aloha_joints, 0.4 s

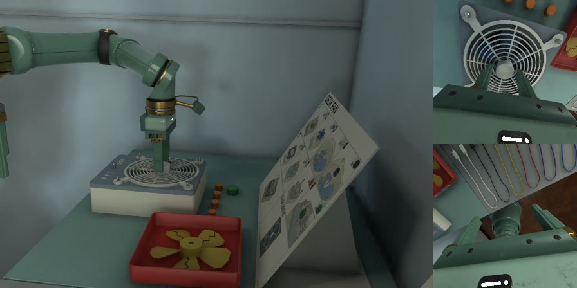R joints 126 29 -98 110 -102 105 -133, 441 -87 1014, 0 0 -100, 0 -100 0, 110. L joints 106 78 -101 114 119 -100 83, 437 397 875, 0 0 -100, 27 -96 0, 50. Torso joints 240. Base. Camera 861 -351 1205, -34 89 -31, 93 37 3
[1.854, 1.366, -1.761, 1.994, 2.073, -1.750, 1.441, 0.45, 2.198, 0.498, -1.708, 1.923, -1.782, 1.826, -2.327, 1.00, 0.240, 0.000, 0.000, 0.000]

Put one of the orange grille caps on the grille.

[1.936, 1.235, -1.790, 1.792, 2.161, -1.791, 1.382, 0.36, 2.199, 0.497, -1.708, 1.923, -1.782, 1.827, -2.328, 1.00, 0.239, 0.000, 0.000, 0.000]
